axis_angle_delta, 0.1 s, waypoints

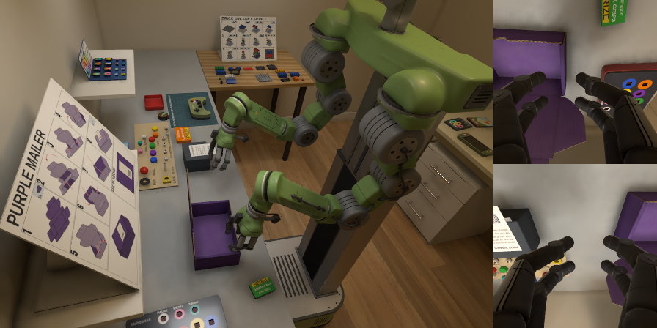R 423 -192 955, 27 0 -96, 1 100 0, 37, tips 19 -8 146, 18 44 147, -18 44 147, -18 -8 146. L 425 188 956, 27 1 -96, 1 100 1, 37, tips 18 8 147, 18 -45 146, -18 -45 147, -18 8 147. Base. Camera 607 677 1767, -25 -69 -68, -96 24 11

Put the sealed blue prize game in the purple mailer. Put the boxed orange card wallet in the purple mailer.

right position: 0.1 0.2 0.0; rotation: -0.99 -0.12 0.02 0.1; thumb: 0.0 -0.1 0.0; index: 0.0 0.0 0.0; middle: 0.0 0.0 0.0; ring: 0.0 0.0 0.0
left position: -0.1 0.2 0.0; rotation: 0.60 -0.79 -0.08 0.1; gripper: 3.7; thumb: 0.0 0.0 0.1; index: 0.0 0.0 0.0; middle: 0.0 0.0 0.0; ring: 0.0 0.0 0.0
base: 0.0 -1.8 -0.9
